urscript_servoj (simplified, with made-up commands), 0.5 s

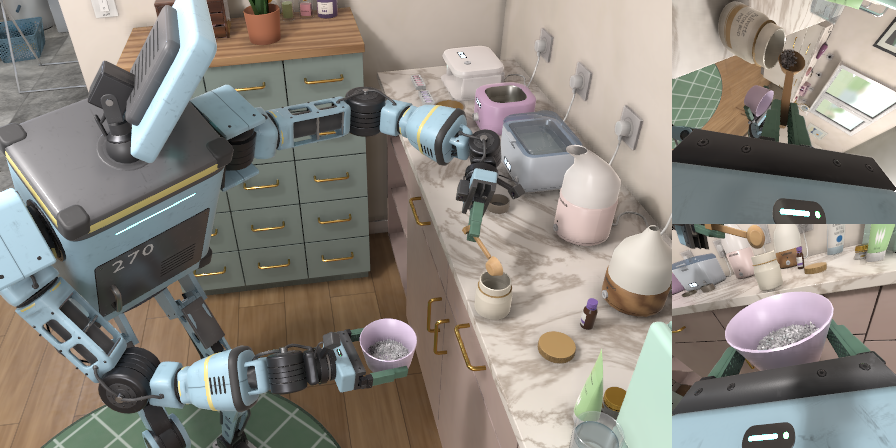R joints 55 -10 -41 73 -120 28 -49, 554 220 858, 43 89 -14, 90 -43 1, 100. L joints 97 78 -74 72 -26 66 16, 555 472 1005, 47 -79 -39, 35 -24 91, 11. Torso joints 401. Camera 1103 -377 1792, -60 53 -60, 69 72 -6
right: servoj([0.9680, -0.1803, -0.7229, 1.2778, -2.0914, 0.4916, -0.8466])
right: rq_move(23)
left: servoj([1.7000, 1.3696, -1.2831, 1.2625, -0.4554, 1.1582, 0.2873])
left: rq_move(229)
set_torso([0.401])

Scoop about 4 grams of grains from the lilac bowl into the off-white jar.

right: servoj([0.9678, -0.1799, -0.7231, 1.2799, -2.0908, 0.4913, -0.8464])
right: rq_move(36)
left: servoj([1.6582, 1.2557, -1.3323, 0.9877, -0.1707, 1.3715, 0.3069])
left: rq_move(237)
